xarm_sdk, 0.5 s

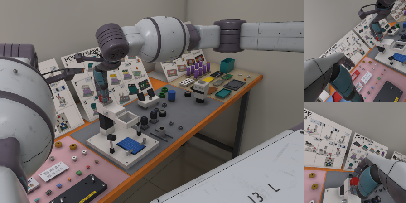R 831 133 187, 3 3 -100, 87 -49 1, 27, tips 20 35 153, 30 83 154, 5 82 155. L 726 420 224, 0 0 -100, -94 34 0, 119, tips 22 14 152, 30 -130 154, 6 -130 154. Base. Camera 129 645 608, 59 -66 -47, -75 -66 -2
right.set_servo_cartesian([830.5, 133.1, 186.9, 179.4, -2.1, 60.9])
right.set_gripper_position(194)
right.move_thumb(20.4, 35.0, 152.8)
right.move_index(30.1, 83.3, 154.1)
right.move_middle(5.5, 82.0, 154.7)
left.set_servo_cartesian([725.7, 419.8, 223.9, 179.8, 0.0, -109.6])
left.set_gripper_position(850)
left.move_thumb(21.6, 13.5, 151.9)
left.move_index(29.9, -129.7, 153.6)
left.move_middle(5.8, -130.2, 154.5)
base.move(0.0, 0.0, 0.0)

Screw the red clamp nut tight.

right.set_servo_cartesian([829.8, 132.8, 186.3, 178.8, -1.1, 82.2])
right.set_gripper_position(246)
right.move_thumb(21.2, 32.1, 152.8)
right.move_index(30.1, 86.4, 154.1)
right.move_middle(5.4, 85.7, 154.7)
left.set_servo_cartesian([725.5, 419.3, 224.2, 179.8, 0.0, -109.7])
